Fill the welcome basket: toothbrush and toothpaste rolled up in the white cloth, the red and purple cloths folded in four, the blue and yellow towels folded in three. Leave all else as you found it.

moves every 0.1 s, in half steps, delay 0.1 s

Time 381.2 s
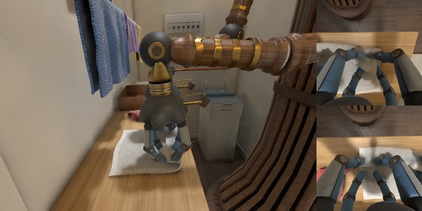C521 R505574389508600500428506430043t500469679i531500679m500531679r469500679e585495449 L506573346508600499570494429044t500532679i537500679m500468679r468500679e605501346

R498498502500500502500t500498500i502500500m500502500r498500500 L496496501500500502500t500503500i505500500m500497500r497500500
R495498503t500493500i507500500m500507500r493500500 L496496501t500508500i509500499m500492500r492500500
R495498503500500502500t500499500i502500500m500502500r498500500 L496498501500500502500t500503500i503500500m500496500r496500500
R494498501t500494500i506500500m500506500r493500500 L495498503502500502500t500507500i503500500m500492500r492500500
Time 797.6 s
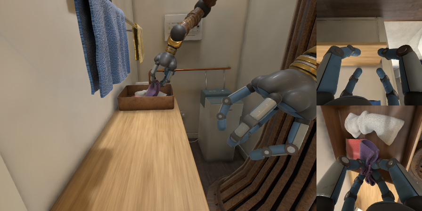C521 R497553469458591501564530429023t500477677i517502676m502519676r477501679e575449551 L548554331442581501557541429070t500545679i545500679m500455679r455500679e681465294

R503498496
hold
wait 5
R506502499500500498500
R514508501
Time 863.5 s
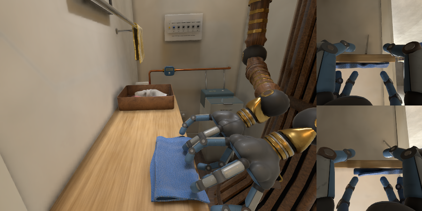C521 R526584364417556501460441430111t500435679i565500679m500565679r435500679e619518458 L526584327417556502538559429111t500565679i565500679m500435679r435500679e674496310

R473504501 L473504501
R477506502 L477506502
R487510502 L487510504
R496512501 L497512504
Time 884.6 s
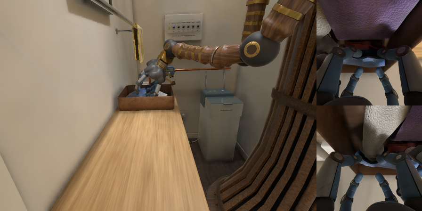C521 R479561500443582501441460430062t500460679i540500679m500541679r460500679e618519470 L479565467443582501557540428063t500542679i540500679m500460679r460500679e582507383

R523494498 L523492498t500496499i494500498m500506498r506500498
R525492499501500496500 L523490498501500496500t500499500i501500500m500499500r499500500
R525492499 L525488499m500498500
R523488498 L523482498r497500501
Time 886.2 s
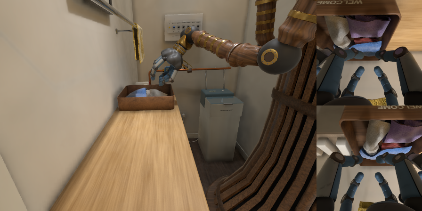C521 R500544500436577501445455430056t500462679i538500679m500538679r462500678e642516472 L499544466436577501553545428051t500536678i534500677m500466677r467500677e594512376

R504496499 Lt500501501
hold
L500498498
Rt500501500i499500500m500499500r501500501 L503496496502500502500i499500500m500501500
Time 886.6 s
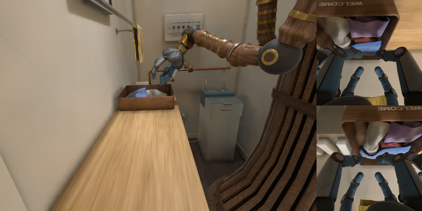C521 R499544501436576501445455430056t500462679i538500679m500538679r462500678e642516472 L499545466436577501553545428055t500537679i537500679m500462679r463500679e594512376

R507492497500500508500 L505492495500500508500i499500500m500501500
R509488496499500514500t500502500 L507488493499500514500t500499500r501500500
R511484496500500520500r501500500 L509482494500498522500
R509480496501500527500i498500499m500498499r502500499 L509480494501498527500
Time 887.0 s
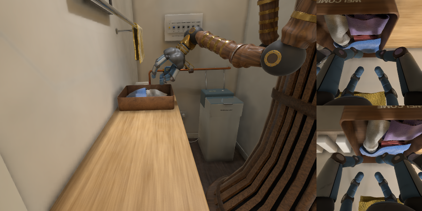C521 R500542500429570501450450430054t500464679i537500679m500537679r463500679e649514472 L500542466428570500549551429054t500537679i537500679m500463679r463500679e597513374

R509478496500500533500t500501500m500499500r501500500 L510480492502500531500t500497499i495500498m500505498r506500498
R509478496499498535500r501500500 L508478489501500535500t500498500i498500500m500502500r502500500
R509480496499498535500t500501500i499500500m500499500r501500500 L508478491499500535500t500497499i497500499m500503499r504500499
R505480497499500535500t500501500m500498500r502500500 L504480493500500533500t500500501i500500501m500500501r499500501
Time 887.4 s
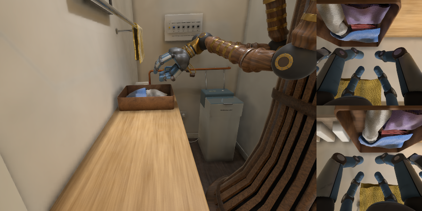C521 R501537500414551500464439430051t500465679i535500678m500536679r464500679e662510472 L501537464414550501535561429049t500534678i534500678m500466678r467500678e602515369

R502480498499500535500t500504499i496500499m500495498r505500498 L502482492501500535500t500498499i497500499m500503499r503500499
R500482498501500535500t500501500i498500500m500498500r502500500 L500482492501500535500t500500501i500500501m500500501r499500501
R496484497501500535500 L498482491499500535500
R495482497499500535500t500500501e519478575 L496484491499500535500t500500501m500500501r499500501
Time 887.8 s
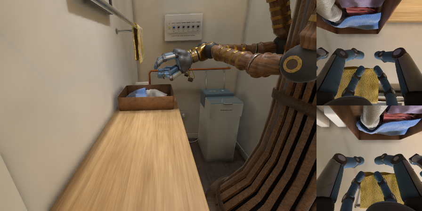C521 R500532500404527500481432429047t500467679i533500678m500533679r467500679e670505479 L500532463404527501519568429048t500534679i533500679m500466679r467500679e605517365

R495486497500500531500t500501500 L495486495500500531500
R496490501501502525500 L495490495501500525500i499500500
R496490501500502522500 L495490495500500520500
R492488498499500524500 L493490494500500522500
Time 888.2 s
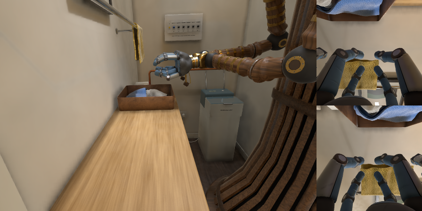C521 R499529500400508501494429430046t500468679i533500679m500533679r467500679e670500499 L498529462400507501505570429047t500533679i533500679m500467679r467500679e606517364

R489486496500500529500t500499500 L489486496500500529500
R486484497501500533500t500501500i499500500m500499500r501500500 L485486495501500533500t500499500r501500500
R484484497501500533500t500501500 L482486496501500535500
R480484496500500533500 L482486498500500533500
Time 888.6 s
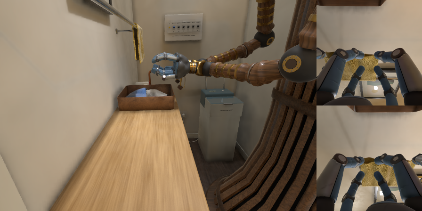C521 R495526500401485500511430429045t500468679i533500678m500533679r467500679e660498516 L495525462401484501488570430046t500532679i533500679m500467679r467500679e603516367

R480486496500502533500 L482486498500500531500
R484488497501502527500m500499500 L484488497501500527500i499500500m500501500r501500500
R488490498500500520500 L489492496500500520500
R495492497499500514500 L493492496500500512500
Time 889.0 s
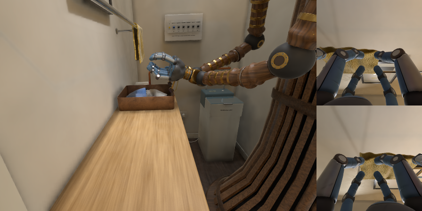C521 R491523500406465500524434429044t500468679i532500678m500532679r468500679e649501517 L491523462407464501474566430045t500532679i532500679m500468679r468500679e598514371

hold
L502496498500500502500
R502498498
hold
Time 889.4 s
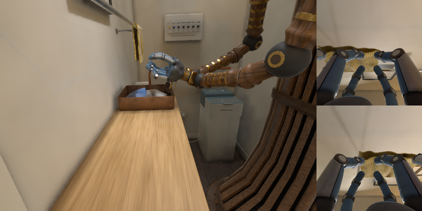C521 R491522500407462501526434429044t500468679i532500678m500532679r468500679e648502517 L491522462407462501473565429045t500532679i532500679m500468679r468500679e597514372

R498498498500500502500t500498500i501500500m500502500r499500500 L498498498502500500500t500501500i502500500m500499500r498500500
R495496495501500504500 L494498499501500504500
R489496494501500506500t500497500i503500500m500503500r497500500 L489496502500500508500t500503500i503500500m500497500r497500500
R485496495500500510500 L487494504500500510500
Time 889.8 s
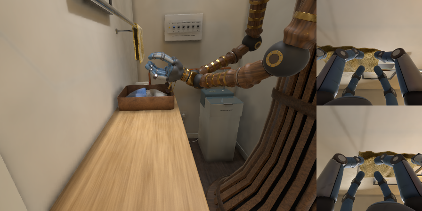C521 R489522500409459501529435429049t500466679i534500678m500534679r466500679e645503516 L489522463409458501470565430049t500534679i534500679m500466679r466500679e595513374

R482494496502500513500t500497500i503500500m500503500r497500500 L485494503500500510500t500503500i503500500m500496500r497500500
R482494496502500513500 L484496501500500512500
R480494496500500512500t500498500i502500500m500502500r498500500 L482496500500500512500t500502500i502500500r498500500
R476496497500500512500 L478496500500500512500e475482532
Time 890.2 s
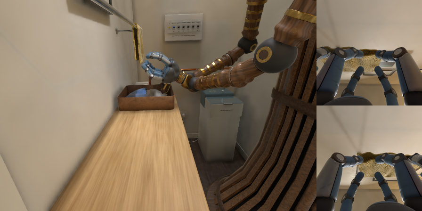C521 R485521499413451500534438429054t500463679i536500678m500536679r464500679e637506513 L485521463413451501465562430054t500537679i536500679m500463679r464500679e589510379

R476496497500502512500t500499500m500501500 L476496497502500511500i501500500m500499500r499500500
R480496498500502510500i501500500m500501500r499500500 L480496498502500511500i501500500
R488494498500500510500 L487492495500500510500
R496492497500500508500e476504497 L496492497498500508500
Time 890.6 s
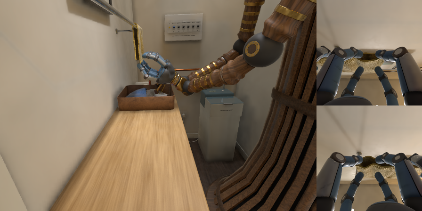C521 R480520499417444501539442429056t500462679i537500679m500537679r463500679e629509509 L480520463417444501460559430055t500537679i537500679m500462679r463500679e584507385

R503490496500500508500 L503490496500500508500
R505486497500500508500 L504486499500500508500
R502486498501500506500 L502486498500500508500
R500486498499500506500 L501486496501500506500
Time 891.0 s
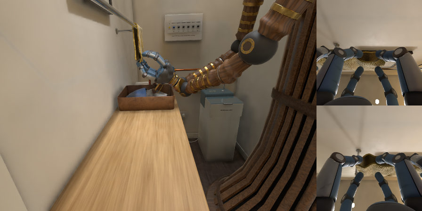C521 R480518499421439500542444429056t500462679i538500679m500538679r462500679e627510509 L480518463421439501456556430056t500537679i538500679m500462679r463500679e582505387

R501486496498500508500 L503486496501500506500
R505484497500500508500 L503486496500500508500
R506486499500500508500 L503486496500500510500
R506486499500500510500 L505484497500500510500
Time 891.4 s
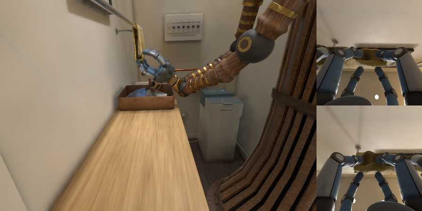C521 R481515499424435501546446429056t500462679i538500679m500538679r462500679e625510508 L480515463425434501453554430056t500537679i538500679m500462679r463500679e580504389

R505486497500500508500 L504486499500500508500
R505488497501500506500 L505490497501500506500
R505492497 L505490497
R503496496500500502500
